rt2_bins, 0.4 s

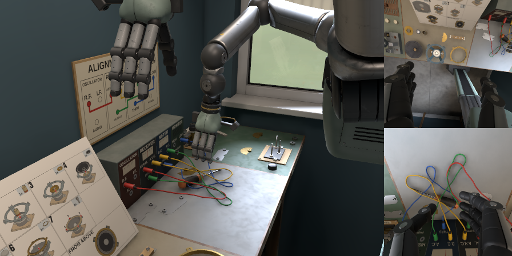R 461 -190 139, 6 -1 -100, 4 100 -1, 45, tips 0 -32 145, 23 31 146, 0 31 146, -23 31 147. L 403 272 494, 0 0 -100, 0 -100 0, 126, tips 0 76 145, 23 -74 147, 0 -74 147, -23 -74 147. Base. Camera 139 767 622, 34 -87 -37, -93 -36 0

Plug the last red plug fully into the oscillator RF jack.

0 135 126 124 130 127 151 178 128 133 127 128 125 128 128 125 128 128 125 128 128 128 128 128 128 128 0 128 128 128 128 128 128 128 128 128 128 128 128 128 128 128
